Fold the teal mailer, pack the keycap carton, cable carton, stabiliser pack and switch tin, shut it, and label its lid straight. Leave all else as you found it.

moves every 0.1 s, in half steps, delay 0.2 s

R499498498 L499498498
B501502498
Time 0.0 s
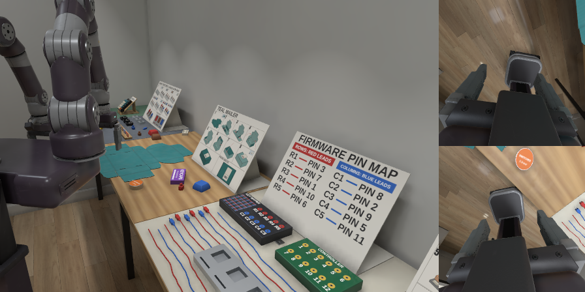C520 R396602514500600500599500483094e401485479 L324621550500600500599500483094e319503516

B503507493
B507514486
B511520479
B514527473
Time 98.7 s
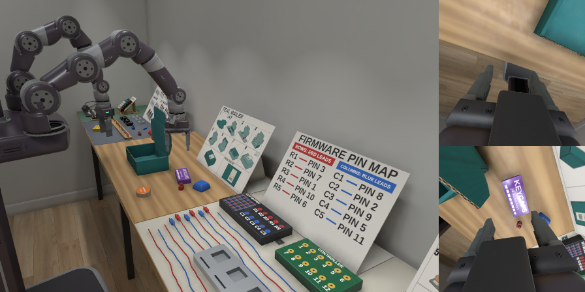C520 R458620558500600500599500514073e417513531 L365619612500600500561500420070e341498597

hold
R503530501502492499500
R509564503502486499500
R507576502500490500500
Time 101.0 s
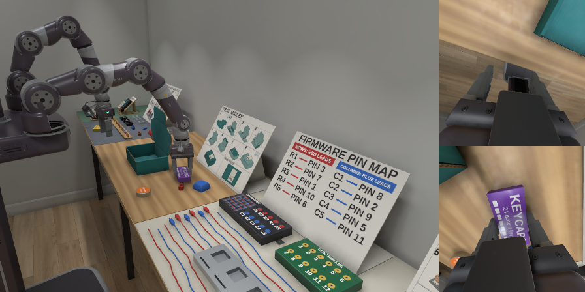C520 R461643557500600500598500522055e423529533 L365619612500600500561500420070e341498597

R479410475498520501500
R448430477501538502500
R420460479501556502500
R402482481499568503500
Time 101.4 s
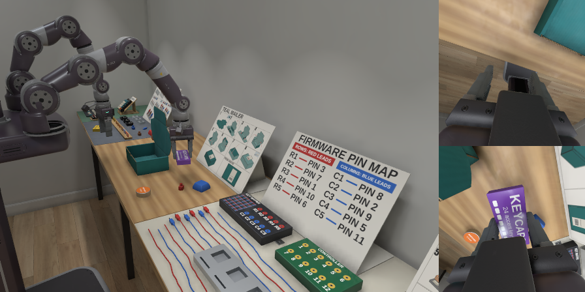C520 R459623552501600500599499512055e417511528 L365619612500600500561500420070e341498597

R393494482499572503500
R391496482501572502500
R391496482501572502500
R395496481499570503500
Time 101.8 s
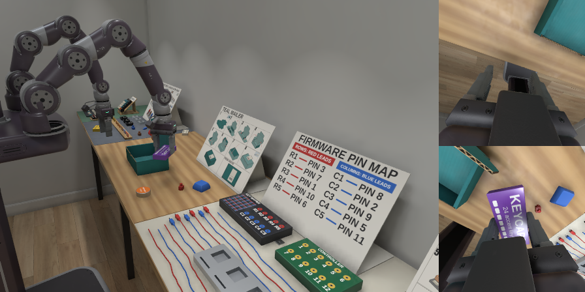C520 R438619548501600500593499462055e407501528 L364619612500600500561500420070e341498597

R413498484499558503500
R438498489501542502500
R467498494501524502500
hold
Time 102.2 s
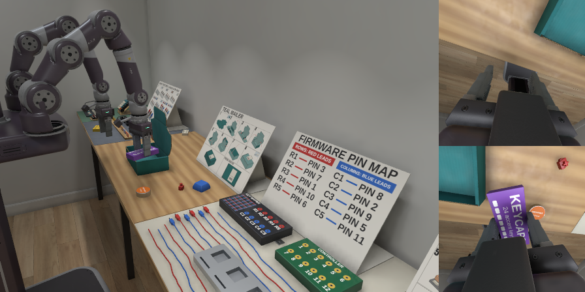C520 R418619545501600500566499425055e400496530 L364619612500600500561500420070e341498597

R497498499
hold
B500501499
B503507496
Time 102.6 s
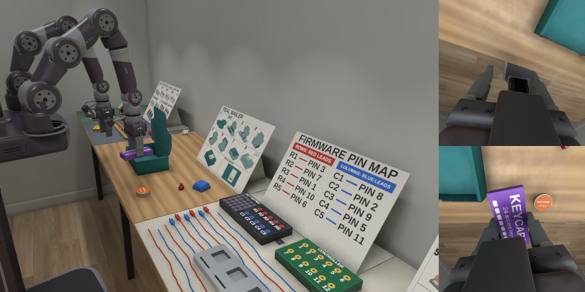C520 R416619544500600500561500420055e399495530 L365619612500600500561500420070e341498597

B507520489
B512533482
B517544476
B520552472
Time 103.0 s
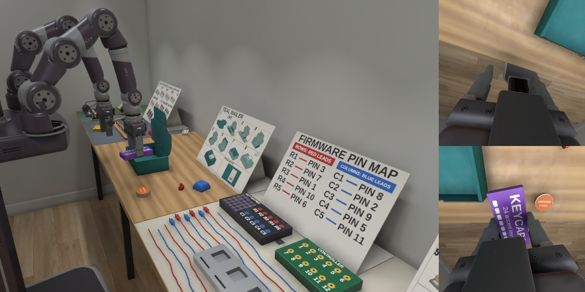C520 R415619547500600501559501419055e397495535 L365619615500600501559501419070e341498604

B521555470
B520553470
B518547473
B515539478
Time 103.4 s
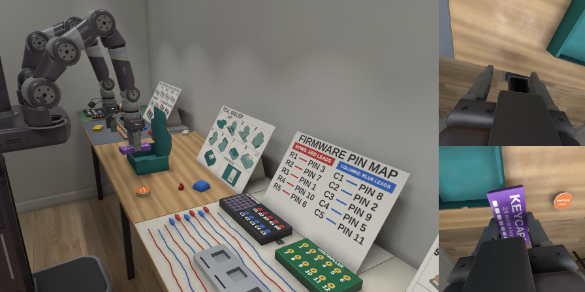C520 R410619563500600500552500414055e391495552 L366619636500600500552500414070e342498625

B510527485
B505513493
hold
hold
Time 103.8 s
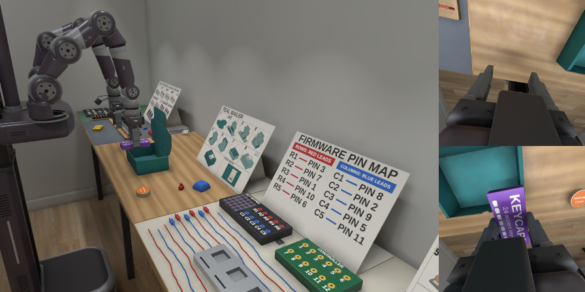C520 R407619574500600499547499412055e389495561 L368619649500600499546499411070e343498637

hold
L499500503
hold
hold
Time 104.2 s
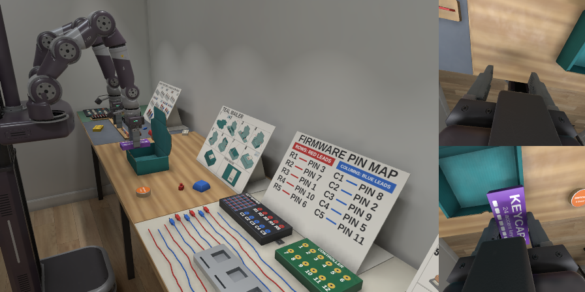C520 R408619572500600500547500411055e389495561 L368619647500600500546500411070e343498637

hold
hold
L483498520500492500500
L468498546500484500500
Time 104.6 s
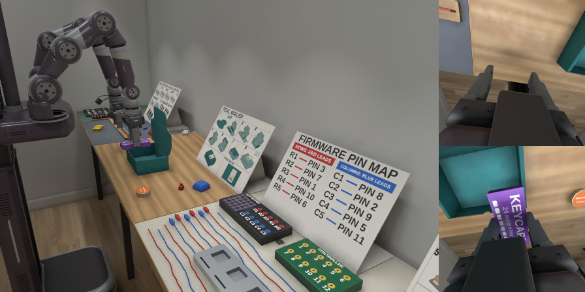C520 R407619573500600500547500412055e389495561 L368619648500600500546500411070e343498637

L452498568500474500500
L441498584500468500500
L437500592502466499500
L437500592503466501497
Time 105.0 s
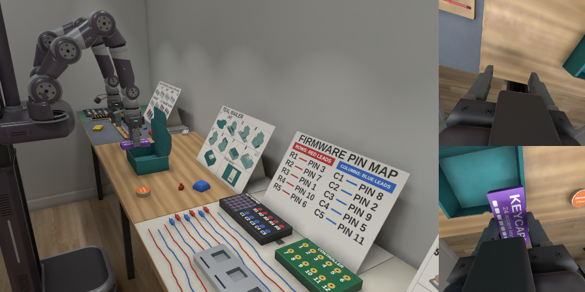C520 R408619573500600500547500412055e389495561 L361619659500600499559499419070e337498646

L436498590503466501500
L435498592503466501500
L435498592501466502500
L437498592503466501500
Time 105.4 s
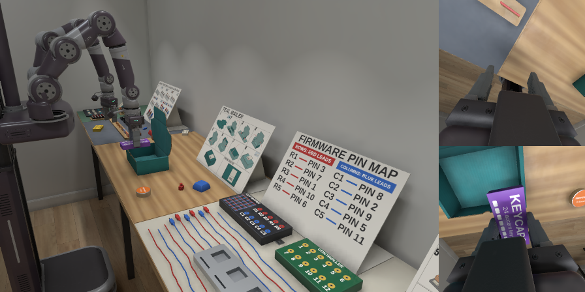C520 R407619573500600500547500412055e389495561 L348619679501600499578499437067e327499658

L437498592503466501500
L437498592503466501500
L437498592503466501500
L435498592503464501500
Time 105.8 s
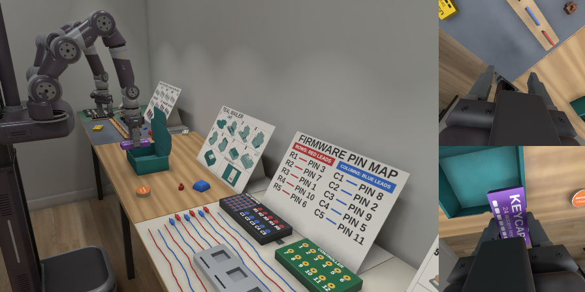C520 R407619573500600500547500412055e389495561 L334619699501600499591499459067e318503668

L435500592501464502500
L436504590501466502500
L440518587503468501500
L442536582503470501500
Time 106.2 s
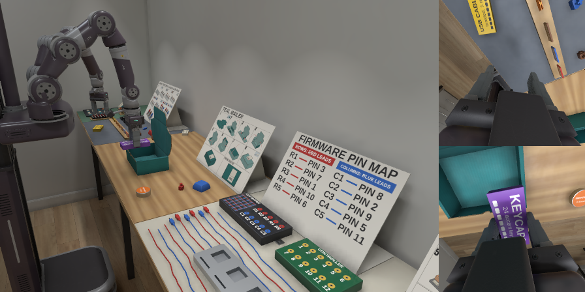C520 R407619573500600500547500412055e389495561 L321619720501600499599499484067e309510678

L451560570503474501500
L461576556503478501500
L473570540503484501500
L481552525503490501500
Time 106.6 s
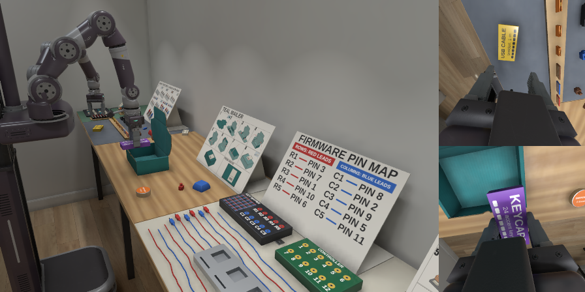C520 R407619573500600500547500412055e389495561 L310630736501600499600499505067e303527688

L489526512504494501500
hold
hold
hold
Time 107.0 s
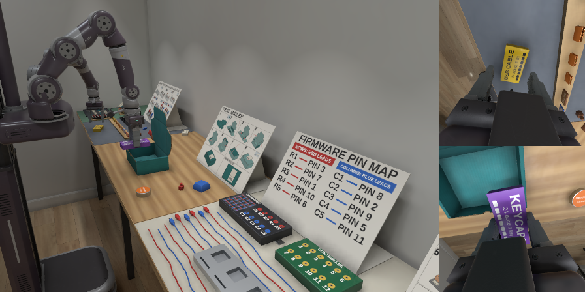C520 R407619573500600500547500412055e389495561 L306639742500600500599500512067e302535691

hold
hold
L501496497
hold
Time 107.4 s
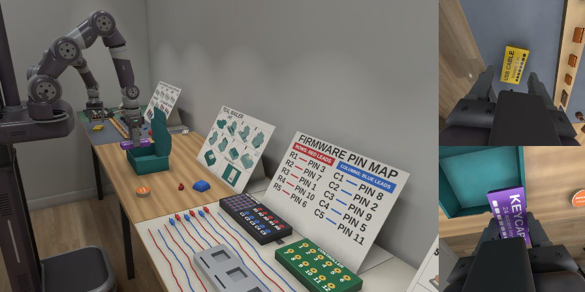C520 R407619573500600500547500412055e389495561 L306639742500600500599500512067e302535691

hold
hold
L501516497500502500497
L505536496500504500500
L503542497
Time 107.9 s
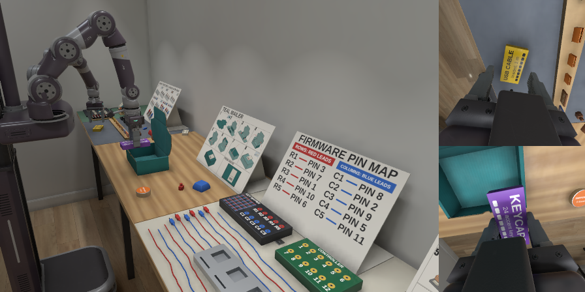C520 R407619573500600500547500412055e389495561 L307639742500600500599500512065e302536691

L501538497500502500496
L499528498
L499516498
L499506498
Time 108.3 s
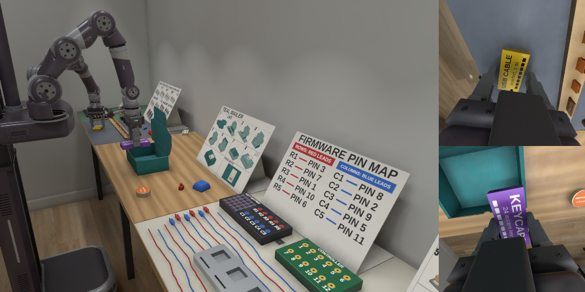C520 R407619573500600500547500412055e389495561 L307649741500600499600500510060e303543692

hold
hold
L499496498500500500483
hold
